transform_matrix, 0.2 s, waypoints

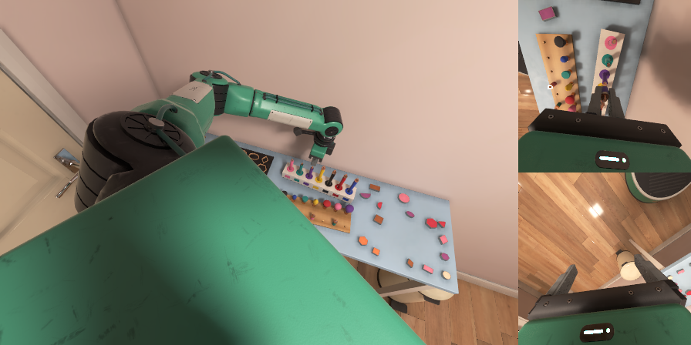R 409 -560 254, 0 0 -100, 0 100 0, 110. L 581 325 155, -1 2 -100, 89 46 0, 13. Base. Head 52 57. Camera 98 54 863, 33 43 -84, 79 -62 0
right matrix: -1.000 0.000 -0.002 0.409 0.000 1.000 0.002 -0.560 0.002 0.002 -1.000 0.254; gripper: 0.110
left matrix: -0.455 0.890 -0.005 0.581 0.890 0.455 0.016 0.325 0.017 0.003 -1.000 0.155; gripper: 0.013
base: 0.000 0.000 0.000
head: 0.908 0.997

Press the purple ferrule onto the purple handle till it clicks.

right matrix: -1.000 0.000 -0.002 0.409 0.000 1.000 0.002 -0.560 0.002 0.002 -1.000 0.255
left matrix: -0.456 0.890 -0.005 0.581 0.890 0.456 0.016 0.325 0.017 0.003 -1.000 0.149; gripper: 0.000
